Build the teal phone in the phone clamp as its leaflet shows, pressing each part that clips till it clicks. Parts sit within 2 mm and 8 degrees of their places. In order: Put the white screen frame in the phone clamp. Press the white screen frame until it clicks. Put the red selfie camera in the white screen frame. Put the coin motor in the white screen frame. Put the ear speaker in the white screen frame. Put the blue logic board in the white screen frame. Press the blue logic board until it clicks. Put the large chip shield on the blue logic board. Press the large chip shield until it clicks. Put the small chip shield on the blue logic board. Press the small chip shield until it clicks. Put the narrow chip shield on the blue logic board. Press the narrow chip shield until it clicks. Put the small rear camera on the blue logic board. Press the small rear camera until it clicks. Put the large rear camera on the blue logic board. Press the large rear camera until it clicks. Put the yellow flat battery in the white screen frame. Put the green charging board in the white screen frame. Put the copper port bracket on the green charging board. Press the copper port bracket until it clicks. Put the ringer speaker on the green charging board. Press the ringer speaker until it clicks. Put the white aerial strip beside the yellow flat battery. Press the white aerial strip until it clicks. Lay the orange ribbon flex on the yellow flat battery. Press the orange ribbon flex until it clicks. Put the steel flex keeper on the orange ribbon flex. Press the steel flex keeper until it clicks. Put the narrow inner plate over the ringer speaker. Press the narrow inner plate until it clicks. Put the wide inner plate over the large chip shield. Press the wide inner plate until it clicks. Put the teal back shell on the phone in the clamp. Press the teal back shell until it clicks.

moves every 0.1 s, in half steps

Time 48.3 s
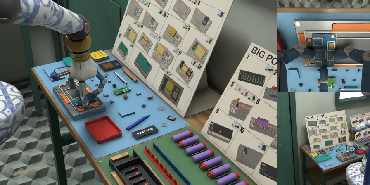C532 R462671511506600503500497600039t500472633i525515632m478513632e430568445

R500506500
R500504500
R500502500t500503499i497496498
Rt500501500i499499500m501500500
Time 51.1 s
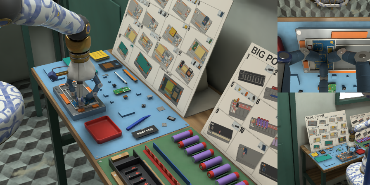C532 R459671509500600500501500600017t500482633i514508632m486508633e431568445

R498506500t500502499i498498499m503498499
R500508500t500508494i488493491m512493491
R500510500t500501500i500500501m499500500
R500512500i503502502m497502502
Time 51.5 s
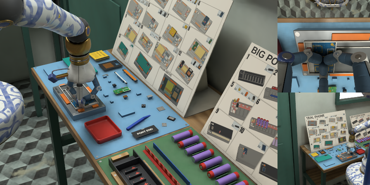C532 R459673509500600500501500600006t500487630i509505630m491505630e431569445

R500512500i505503504
R500514500t500497503i505503503m496503503
R500518500t500497504i505503504m495503504
R500518500t500496505i506503505m494504505
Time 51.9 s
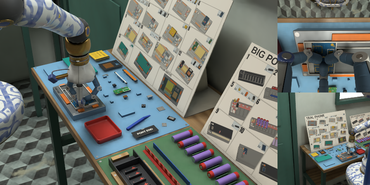C532 R459674509500600500501500600007t500487630i509505629m491505629e432569446

R500518500i507504505
Rt500495505i507504505m493504505
Rt500494506i508505506m492505506
R500516500i509505506
R500504500t500493506i509505507m491505506
R500490500t500490506i512506507m489507506
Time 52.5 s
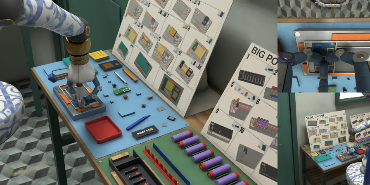C532 R459673509500600500501500600015t500485633i513507633m486508633e432569446

R500482500t500488505i513507505m488507505
R502480500500496500500t500494501i508505502m495503501
R522488500500484500500t500495498i504503498m499500497
R548498499500472500500t500500497i498499497m502499497
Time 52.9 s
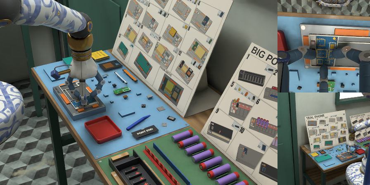C532 R461670509500600500495500600034t500476636i523513636m479512635e431568445

R581498498500462500500t500501497i497498497m502499497
R607494499500454500500t500502498i497498498
R617494498500452500500i498499499
R619496498500452498500t500501500
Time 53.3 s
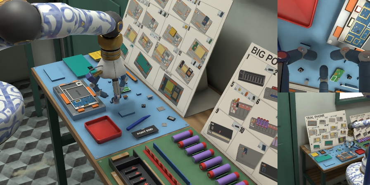C532 R485669509499600500459499591029t500477632i520511633m481511632e440579446

R619500498500452498500
R619504498498452498500
R617506498498452496500
R609510499500454496500
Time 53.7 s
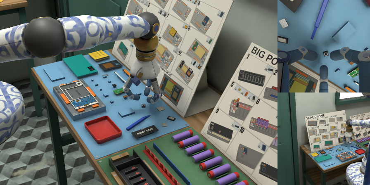C532 R508669509498600500432499574029t500478633i520511633m481511632e451592455

R583526498500460496500
R554536499498468496500e520526540
R528522499498480496500e510506525
R510506501
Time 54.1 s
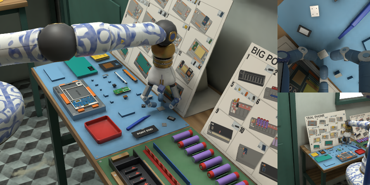C532 R521675509499600500416499555029t500478633i520511633m481511632e456599463

hold
hold
hold
hold
R504502500
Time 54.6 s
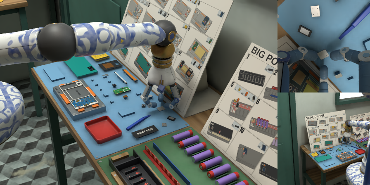C532 R521675509500600500416500555029t500478633i520511633m481511632e456599463

R506506503500502500500
R504510502
R502510500
R500510500
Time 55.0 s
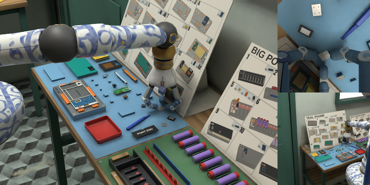C532 R522676509500600500417500556029t500478633i520511633m481511632e456600464

R500512500
R500510500
R500506500e500494504
hold
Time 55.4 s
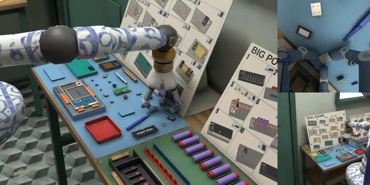C532 R522679509500600500417500556029t500478633i520511633m481511632e457601465

hold
hold
Rt500505500i495498500m504497500
hold
Rt500504500i495497500m504497500
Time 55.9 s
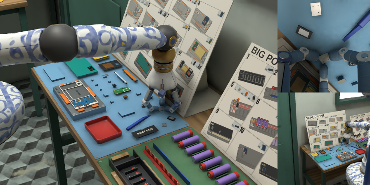C532 R522679509500600500417500556022t500481633i516510633m483509633e457600465

Rt500504500i495497500m504498500
Rt500500499i499499499m501500499
Rt500502498i496497497m504498497
Rt500502497i495497495m505497496
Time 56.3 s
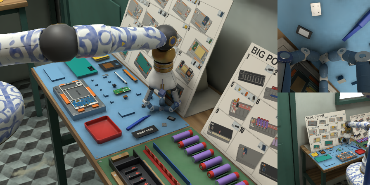C532 R522679509500600500417500556020t500482633i515509633m484509633e456600465

Ri495497496m505498497
hold
Ri495498497
hold
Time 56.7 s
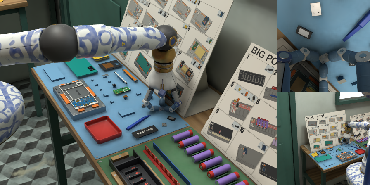C532 R522679509500600500417500556020t500482632i515509633m484509633e457600465

hold
R500492500
R498480500500504498500
R478460500500522498500
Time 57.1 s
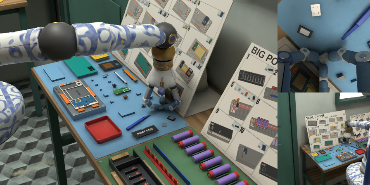C532 R522676509501600500419501559020t500482632i515509633m484509633e456599464

R454446501502542500500
R422456500502560502500
R398480500500570502500
R386490498500574502500
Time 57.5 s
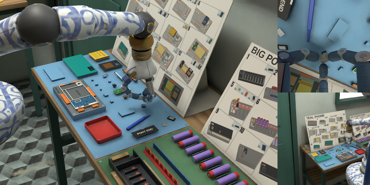C532 R503669509502600500454501589020t500482632i515509633m484509633e448585456

R384494498502574502500e444426474
R384500498502574502500e443426486
R384502498502574504500e442430496
R386506498502574504500
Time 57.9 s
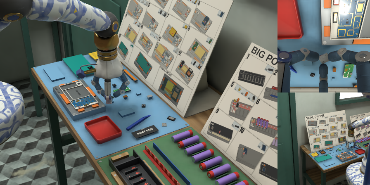C532 R478669508501600500509500600020t500482632i515509633m484509633e435568452

R394508499502570502500
R416502499502562502500
R444498498502552504500
R472498499502530504500
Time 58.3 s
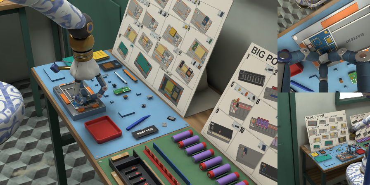C532 R462669508501600500549499587020t500482632i515509633m484509633e425557456

hold
hold
hold
R498508500
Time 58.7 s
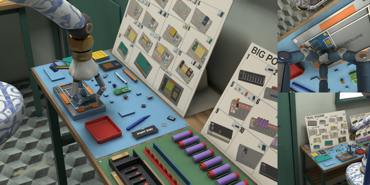C532 R461670508500600500550500586020t500482632i515509633m484509633e424556456

R494514497500500502500
R496512498
R498508500
hold
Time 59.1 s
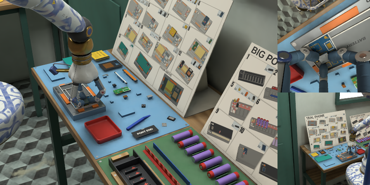C532 R460672508499600500550500586020t500482632i515509633m484509633e426557456

R500502500t500502500i496498498m504498498
Rt500501500i499499499m501499499
Rt500499500i501500500m499500500
R500500500t500498499i501501500m499501500
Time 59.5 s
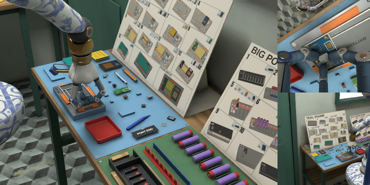C532 R461672508499600500550500586020t500481633i516509633m484508633e426558456

Rt500497499i502501500m498502500
Rt500497500i503502500m497502500
hold
hold
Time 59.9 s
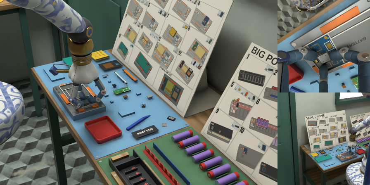C532 R461672508499600500550500586027t500478632i518511633m481511633e426558456

hold
R500496500
R500492500
R500486500
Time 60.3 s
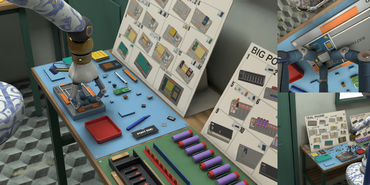C532 R461671508499600500550500586028t500478632i519511633m481511633e425557456

R500482500
R500488500
R500496500
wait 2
R500502500t500506500i495497500m505498500
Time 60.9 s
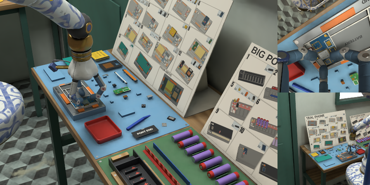C532 R460669508499600500550500586028t500478632i519511633m481511633e424556455

R500506502498500498500t500511500i491495500m509495500
R500508502t500505498i493496496m507497496
R500508502t500500501i499499500m501499500
R500506500t500502501i498499501m503498501
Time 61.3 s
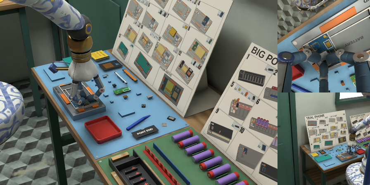C532 R461671508500600500550500586012t500485632i512507631m488507631e425557456

Rt500505497i493496496m507496496
R500502500t500501500i499500500m501500500
R500504500t500502499i497499499m503499499
R500508500t500507496i492495494m508495494
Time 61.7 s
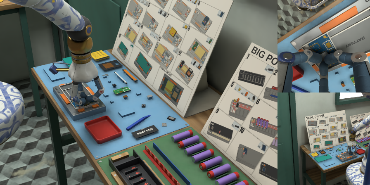C532 R461672508500600500550500586006t500488631i509505631m491506631e425557457

R498512500t500501500i499500500m500499500
R500514500t500504498i494497496m506496496
R500514500t500497503i503503503m497502503
R500514500t500497504i504504504m497502504
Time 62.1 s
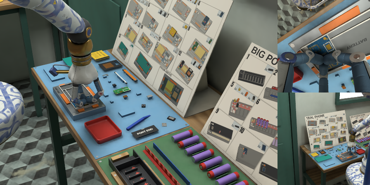C532 R460673508500600500550500586000t500491629i507503629m493504629e427558457

Rt500496505i504504505m496503505
Rt500497503i501502503m498501503
Rt500500501i498500500m501499500
R500510500t500501500i496499499m504498499
R500500500
R500486500
R500478500t500500501i499501500m501500500
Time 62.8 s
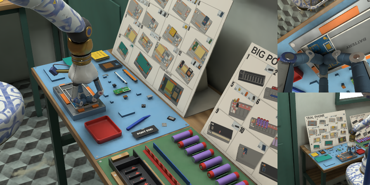C532 R461672508500600500550500586000t500491630i507503630m493504630e426557457

R502476498500498500500t500497501i502503501m498502501
R523486492500492500500t500491502i509506502m491505502
R548498483500484500500
R579498472500478500500t500494501
